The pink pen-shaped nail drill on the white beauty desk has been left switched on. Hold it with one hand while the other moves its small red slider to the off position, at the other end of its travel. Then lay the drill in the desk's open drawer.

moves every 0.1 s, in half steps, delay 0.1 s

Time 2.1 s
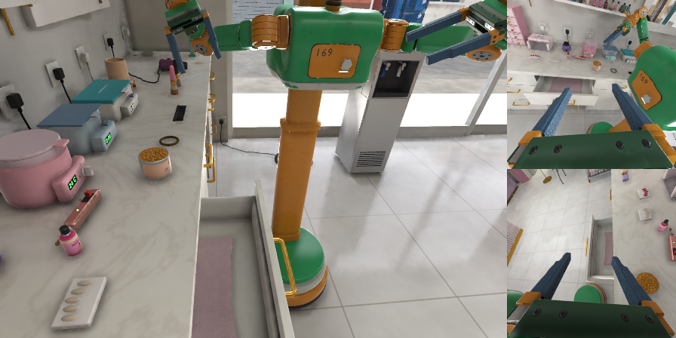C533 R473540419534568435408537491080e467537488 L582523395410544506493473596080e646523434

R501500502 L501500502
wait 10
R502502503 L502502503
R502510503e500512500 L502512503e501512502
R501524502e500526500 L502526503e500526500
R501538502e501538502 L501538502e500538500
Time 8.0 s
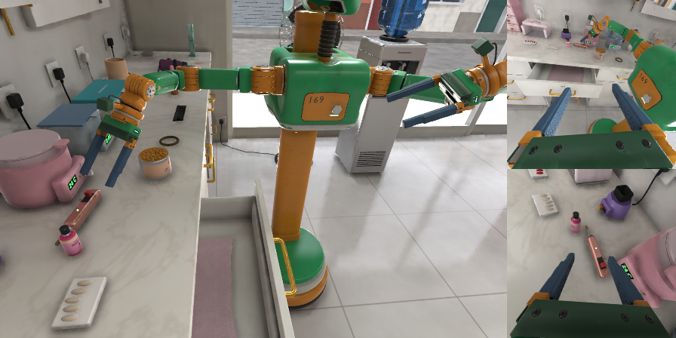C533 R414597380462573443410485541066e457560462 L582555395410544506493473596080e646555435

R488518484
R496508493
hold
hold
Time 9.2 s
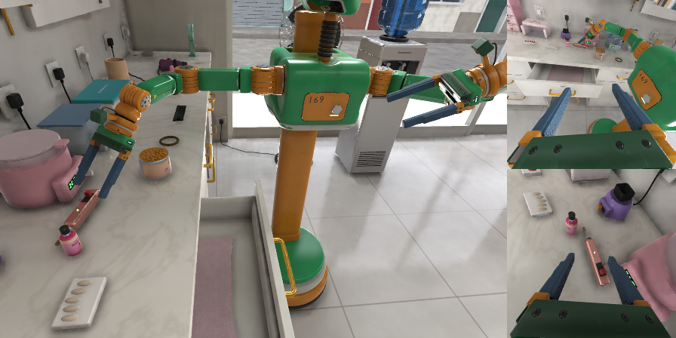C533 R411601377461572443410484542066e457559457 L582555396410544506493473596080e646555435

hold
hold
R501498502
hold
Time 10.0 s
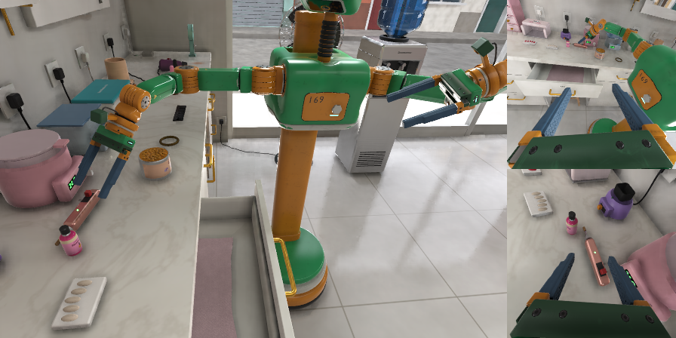C533 R411601377461572443410484542066e457559457 L582555395410544506493473596080e646555435

hold
hold
hold
hold
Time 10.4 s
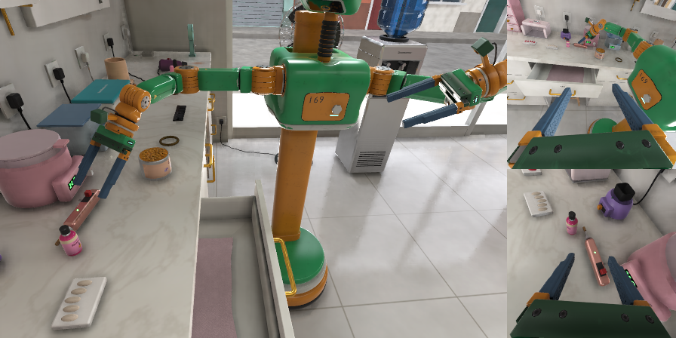C533 R411601377461572443410484542066e457559457 L582555395410544506493473596080e646555435

hold
hold
hold
hold
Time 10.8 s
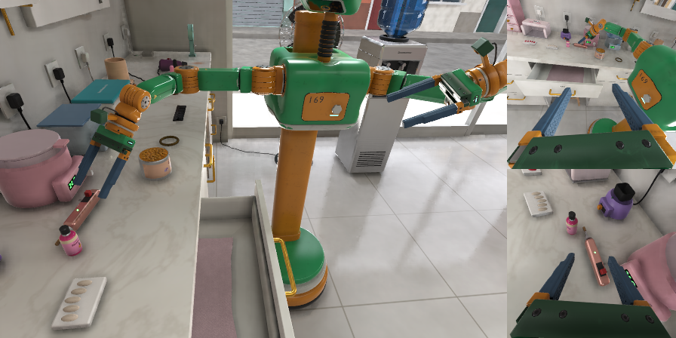C533 R411601377461572443410484542066e457559457 L582555395410544506493473596080e646555435

hold
hold
hold
hold
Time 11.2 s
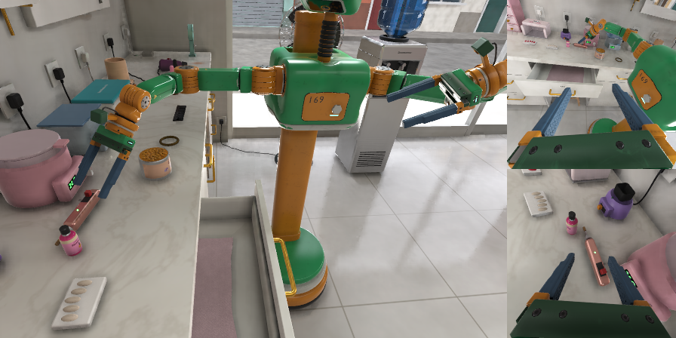C533 R411601377461572443410484542066e457559457 L582555395410544506493473596080e646555435

hold
hold
hold
hold
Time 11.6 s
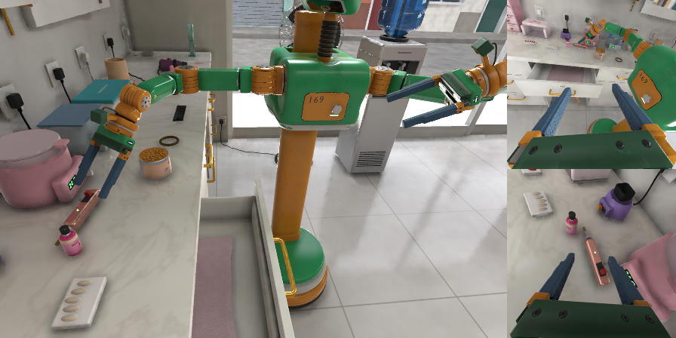C533 R411601377461572443410484542066e457559457 L582555395410544506493473596080e646555435

hold
hold
hold
hold
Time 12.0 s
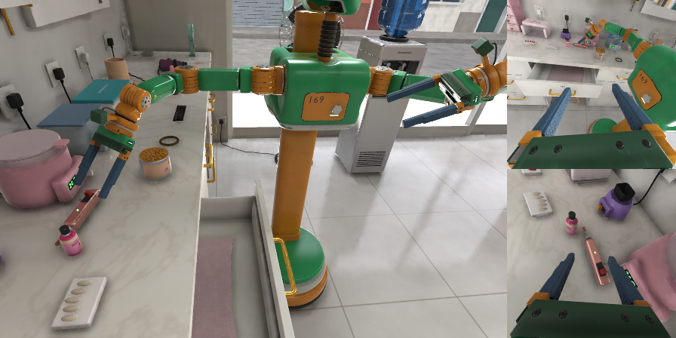C533 R411601377461572443410484542066e457559457 L582555395410544506493473596080e646555435

hold
hold
hold
hold
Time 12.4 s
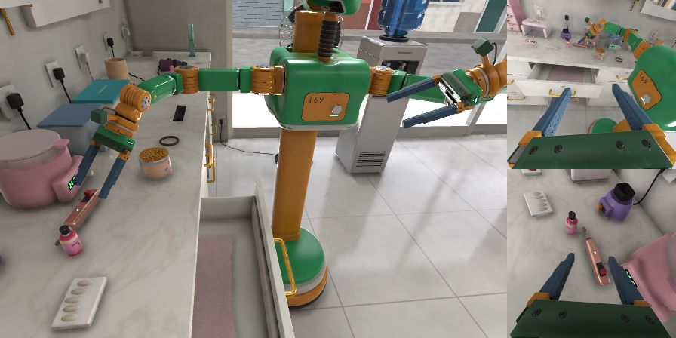C533 R411601377461572443410484542066e457559457 L582555395410544506493473596080e646555435

hold
hold
hold
hold
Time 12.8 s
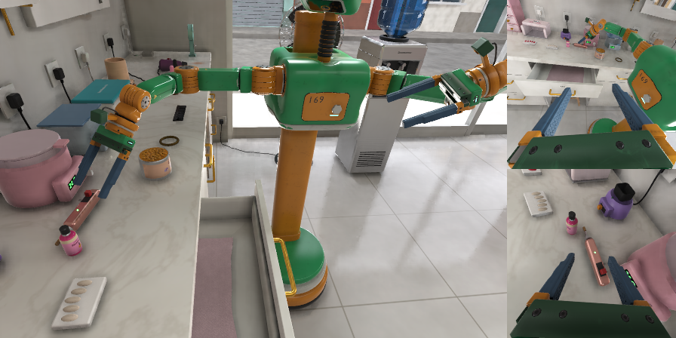C533 R411601377461572443410484542066e457559457 L582555395410544506493473596080e646555435

hold
hold
hold
hold
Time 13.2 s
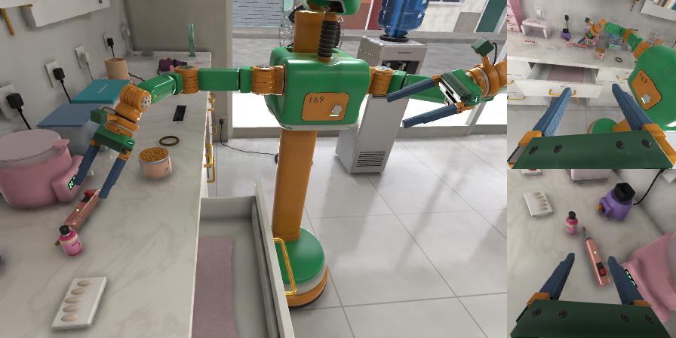C533 R411601377461572443410484542066e457559457 L582555395410544506493473596080e646555435

R499504498
R496510493
R492520486
R489528481
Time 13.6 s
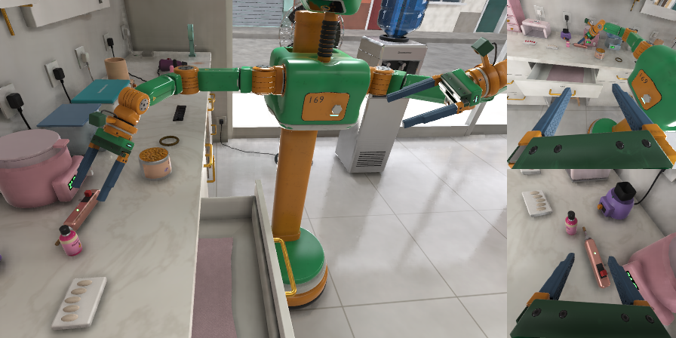C533 R410603376461573443410485542066e457559456 L582555396410544506493473596080e646555435

R485532479498502501500
R484532477
R485530479
R487526482
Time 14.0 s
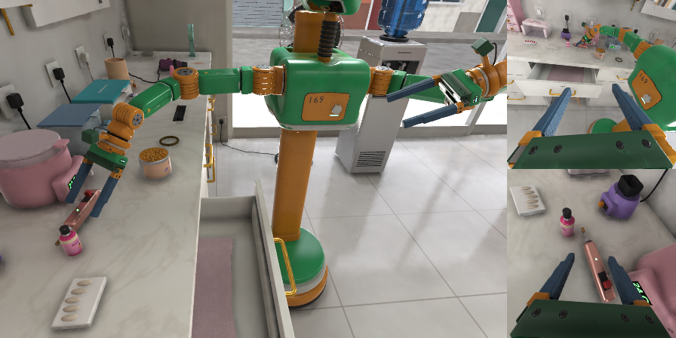C533 R407610370461572443411485542066e458559448 L582555395410544506493473596080e646555435

R490518487
R493510492
hold
hold
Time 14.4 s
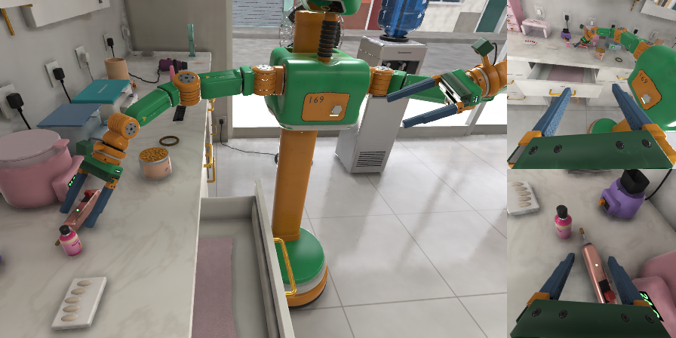C533 R404614367461572443411485542066e460560440 L582555395410544506493473596080e646555435

hold
hold
hold
R504500502
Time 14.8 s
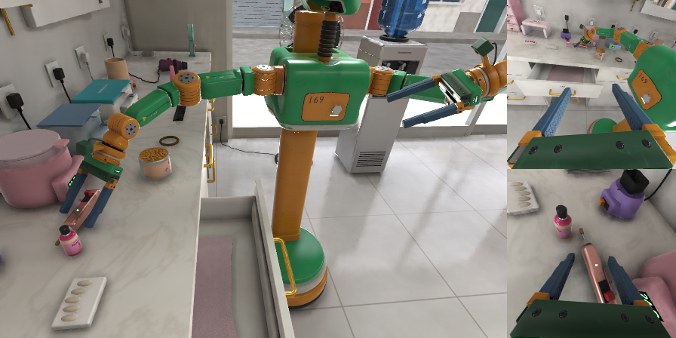C533 R404614367461572443411484542066e460560440 L582555396410544506493473596080e646555435

hold
hold
hold
hold
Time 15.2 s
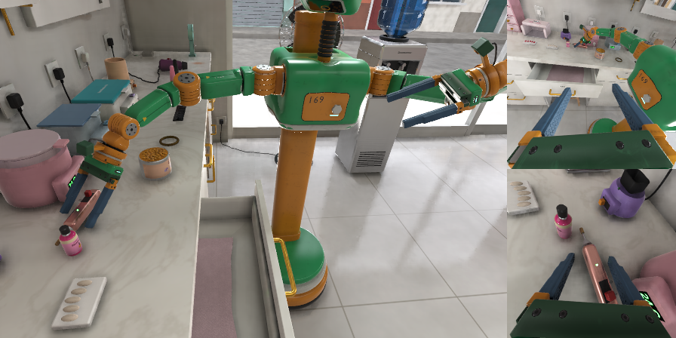C533 R405615368461572443411484542066e460560440 L582555395410544506493473596080e646555435

hold
hold
hold
hold
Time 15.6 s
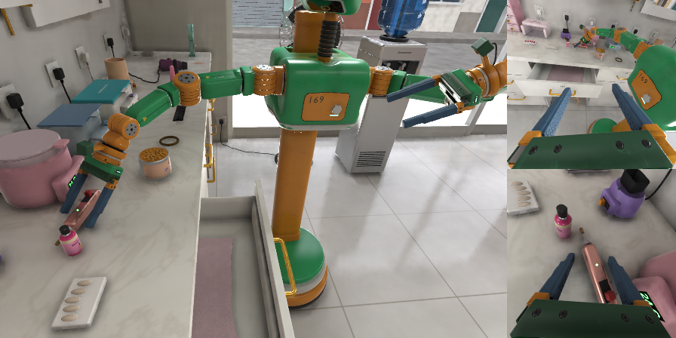C533 R405615368461572443411484542066e460560440 L582555395410544506493473596080e646555435

hold
hold
hold
hold
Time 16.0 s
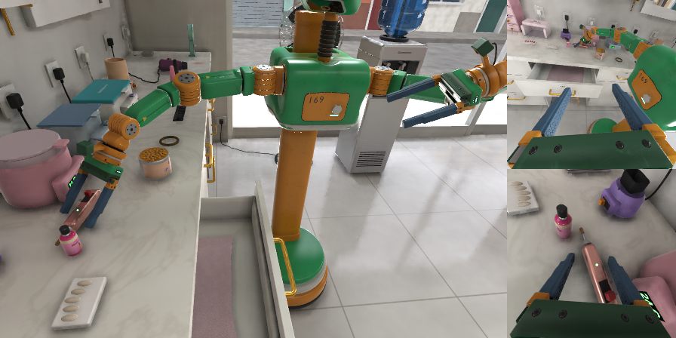C533 R405615368461572443411484542066e460560440 L582555395410544506493473596080e646555435

hold
R504498502500500500460
R504498502500500500460
R502498503500500500460
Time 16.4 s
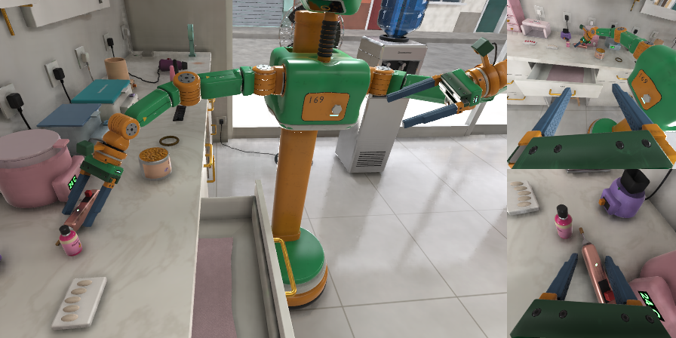C533 R405614368461572443411485542043e460560441 L582555396410544506493473596080e646555435

R501500502500500500468
L501500502500500500480
R502494503 L496500500
R504482507 L487502501499500498461
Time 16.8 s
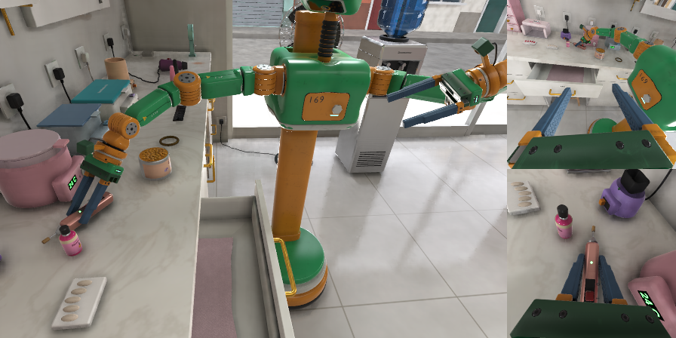C533 R405614368461572443411485542027e460560440 L582555395410544506493473596080e646555435

R508458514 L472504500497498495500
R512434521 L458504500498496492460
R519422524 L448506498497496490500
R526422524499498498500 L442508497495494491460
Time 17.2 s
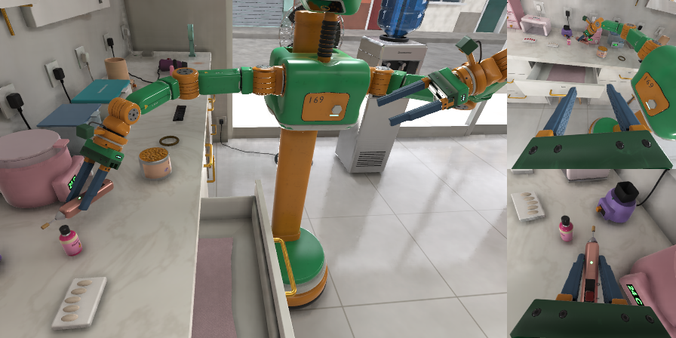C533 R407604371461572443411484542027e458559446 L574556395413548504491475596048e645555433

R536432518500498496500 L440506496495494491466
R549444513500496493500 L439506495497494490481
R569462506502492487500 L439506495497494490500
R586478500500490481500e500504507 L440506496497494490500
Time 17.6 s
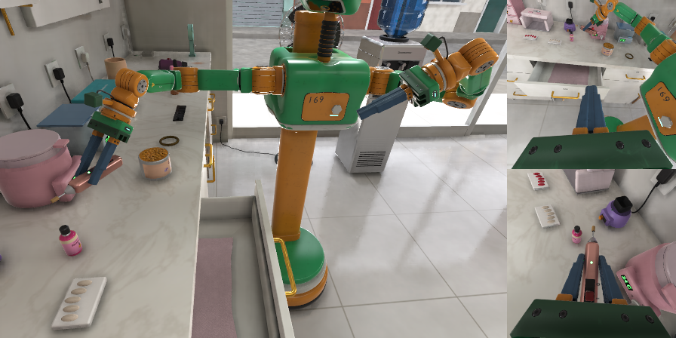C533 R415590374464574443410488541027e457558453 L560558393417555500486479597000e639552427

R599488495501490478500e499506503 L440506496495496491500
R609494491502488476500e499502498 L441506495495496491500
R613500491502488476500e502498496 L440506496497494490500
R613500491502488476500e499498494 L439506495497494490500
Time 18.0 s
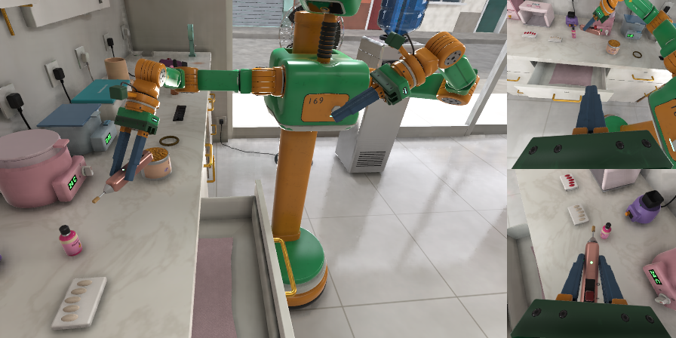C533 R437588372480578441406501534027e457559455 L546559392422562496482483597000e631548422

R613500491501486474500e500498488 L439506495495494491500
R613498491501486474500 L440504496495494491500
R614498493502486476500 L441504495496494493500
R614498493502486476500 L441506495496494493500
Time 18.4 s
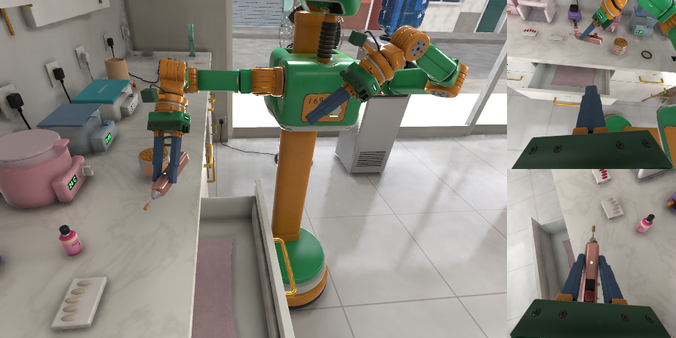C533 R460588370498580440405517527027e457558453 L532561391427568492477487596000e619542418

R616498491501488474500 L446510495496496493500
R614498493501488474500 L453516495497496495500
R613498494502486476500 L460520496
R613496494502486476500 L467524496497498499500
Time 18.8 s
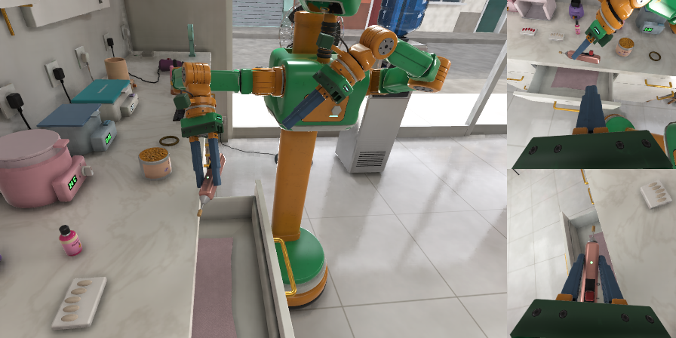C533 R484588367517579442408533519027e458557448 L520564390431572489474490596000e606539416

R605496493502488476500e509488469 L477520497
R590496495501490478500e510488473 L487514498
R569496499500492484500e509490480 L494508501
R545498501498496489500
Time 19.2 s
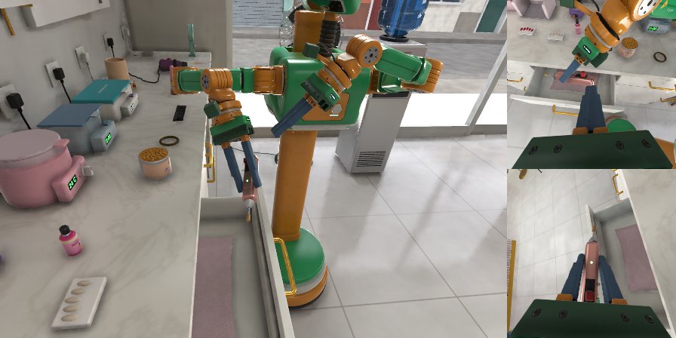C533 R505588365533576444413547513027e460555441 L515568389431572488474491596000e602539416

R524498502500498493500 L502500503
R511498503501498497500
hold
hold
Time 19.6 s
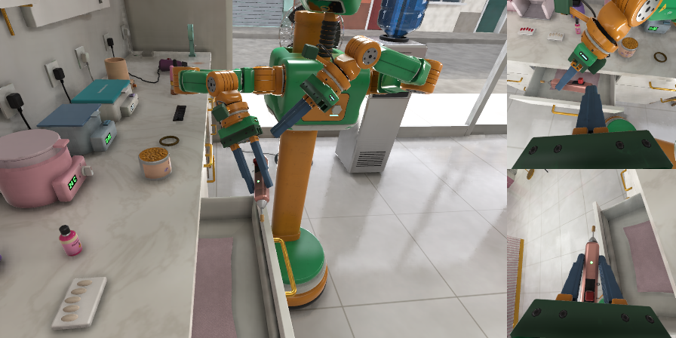C533 R509588365537575445414550511027e460554440 L515568389431572488473491596000e602540416

hold
hold
L505498504
hold
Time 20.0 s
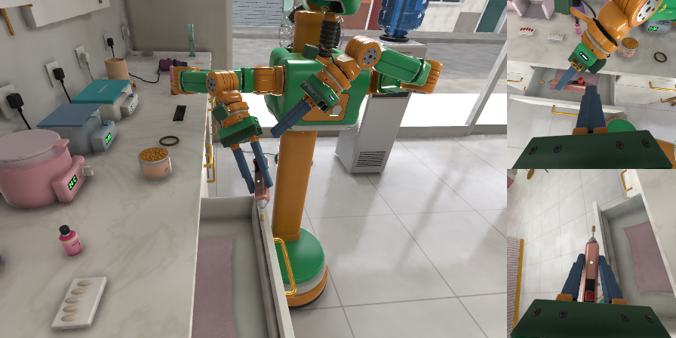C533 R509588365537575445414550511027e460554440 L515568389431572488473491596000e602540416

hold
L502500503
hold
L502500503
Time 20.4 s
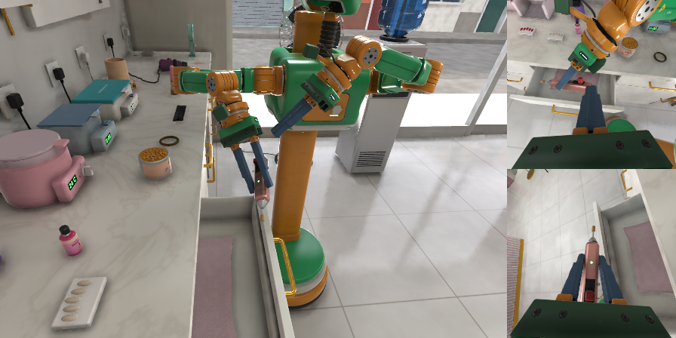C533 R509588365537575445414550511027e460554440 L515568389431572488473491596000e602540416

hold
hold
hold
hold
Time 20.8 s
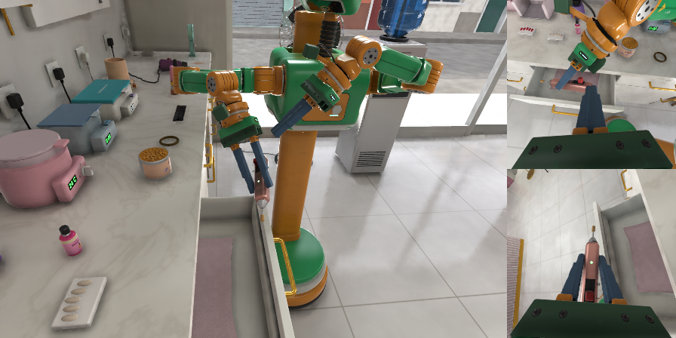C533 R509588365537575445414550511027e460554440 L515568389431572488473491596000e602540416

hold
hold
hold
hold
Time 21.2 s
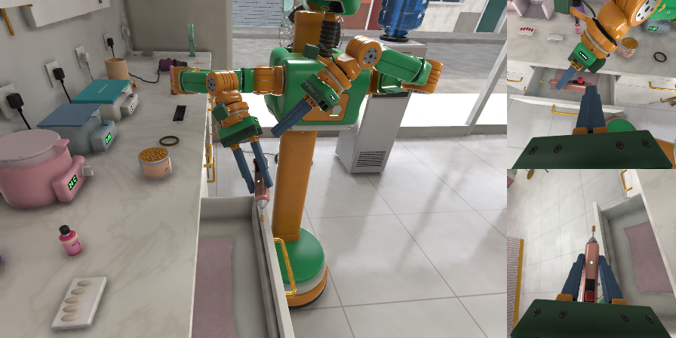C533 R509588365537575445414550511027e460554440 L515568389431572488473491596000e602540416

hold
hold
hold
hold
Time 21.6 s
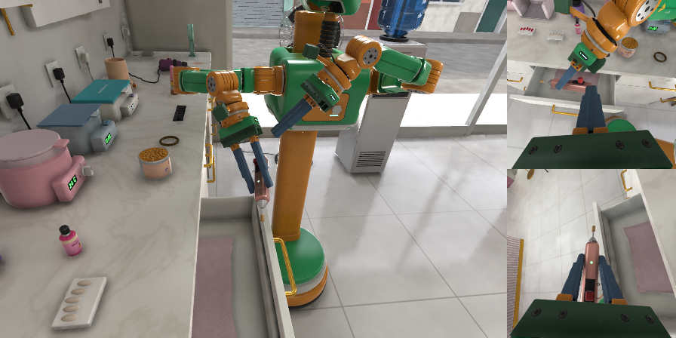C533 R509588365537575445414550511027e460554440 L515568389431572488473491596000e602540416

hold
hold
hold
hold
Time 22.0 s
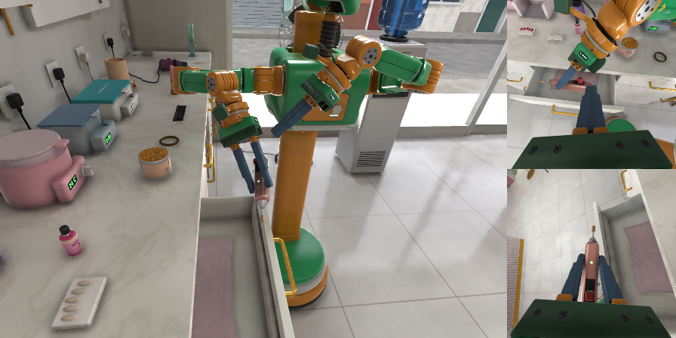C533 R509588365537575445414550511027e460554440 L515568389431572488473491596000e602540416

hold
hold
hold
hold
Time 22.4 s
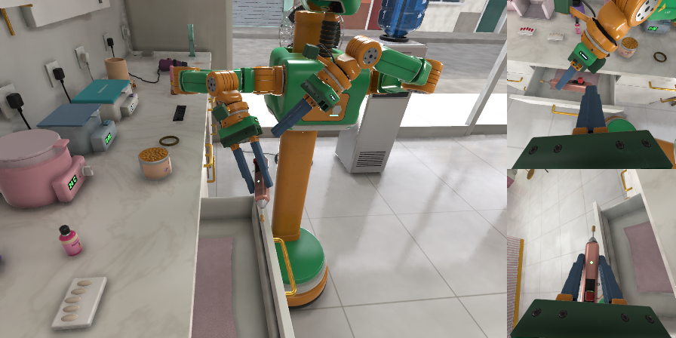C533 R509588365537575445414550511027e460554440 L515568389431572488473491596000e602540416

hold
hold
hold
hold
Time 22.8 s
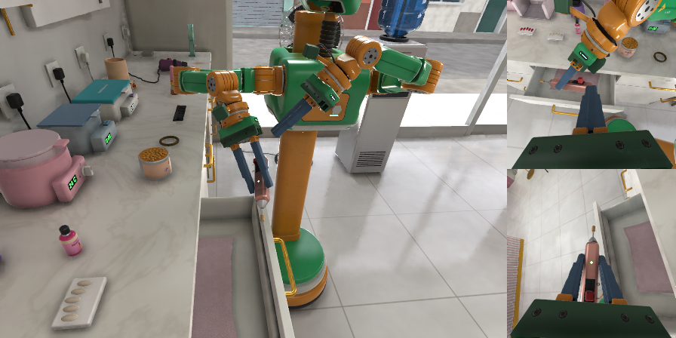C533 R509588365537575445414550511027e460554440 L515568389431572488473491596000e602540416

hold
hold
hold
L496508500
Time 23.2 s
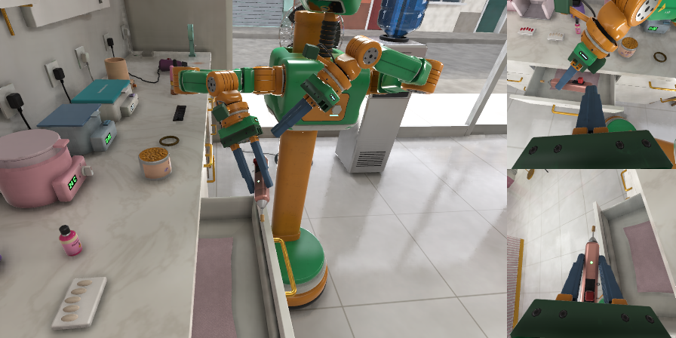C533 R509588365537575445414550511027e460554440 L515568389431572488473491596000e602540416

L487516498
L475528494
L466538490
L465538488
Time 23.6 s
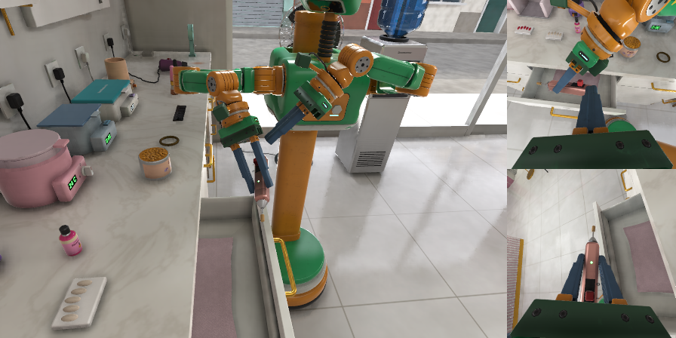C533 R509588365537575445414550511027e460554440 L511573388431572488474491596000e599542415

L468534486
L481524483
L493514481
L499508479
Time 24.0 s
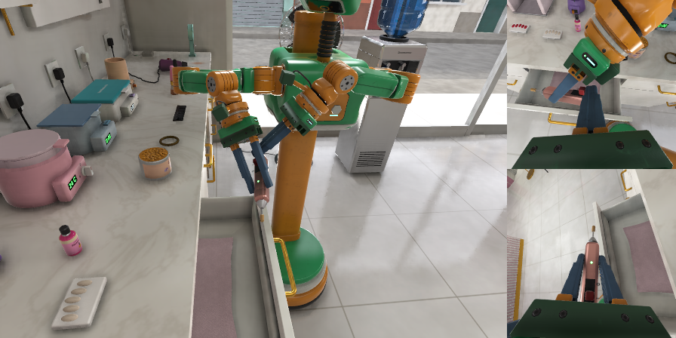C533 R509588365537575445414550511027e460554440 L504580384431572488474491596000e591546415

L499504479
L501502483
L501502490
L503502493
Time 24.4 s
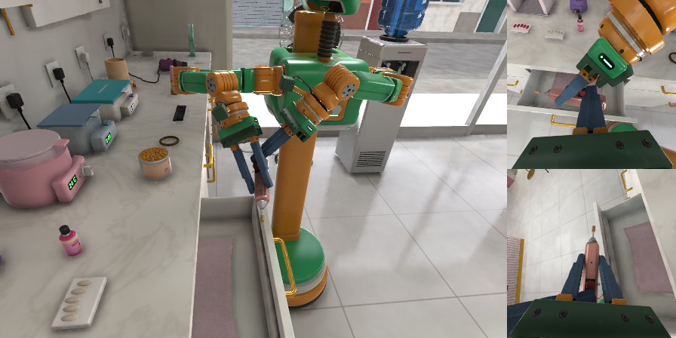C533 R509588365537575445414550511027e460554439 L504581380431572489474490596000e587547416

hold
hold
hold
hold
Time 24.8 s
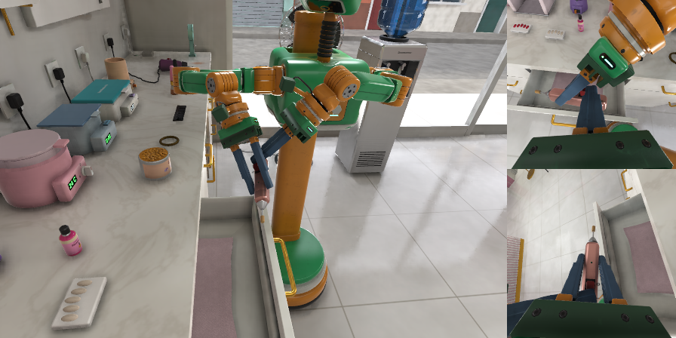C533 R509588364537575445414550511027e460554439 L504581380431572489474490596000e587548416

hold
hold
hold
hold
